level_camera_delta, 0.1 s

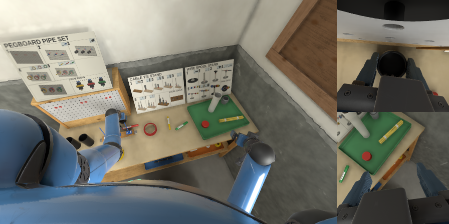R 373 627 259, 27 77 58, 91 0 -42, 94. L -366 910 533, -7 91 40, 99 0 16, 57. Base. Camera 943, 0 84 55, 100 0 0

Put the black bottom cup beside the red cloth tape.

R500500500 L500482498500500500490 B500500500
